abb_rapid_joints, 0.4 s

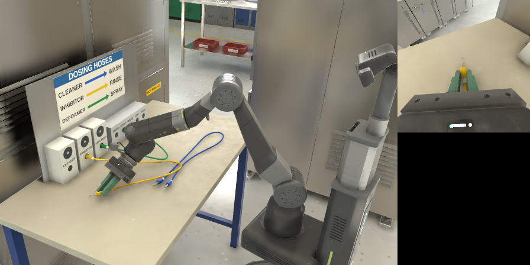R joints -32 42 70 60 44 -84, 568 440 853, 13 80 -59, 99 -16 -1, 15. Torso joints 283. Base. Camera -345 1119 1693, 52 -71 -48, -79 -61 3
MoveAbsJ [-32.1,41.6,70.0,59.8,44.5,-84.2], vmax, fine, tool0;
g_MoveTo 14.6;
Set_torso [283.0];
Set_base [0.0,0.0,0.0];

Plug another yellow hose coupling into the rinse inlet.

MoveAbsJ [-29.3,32.8,69.6,48.2,45.5,-67.1], vmax, fine, tool0;
g_MoveTo 0.0;
Set_base [-0.1,0.0,0.0];
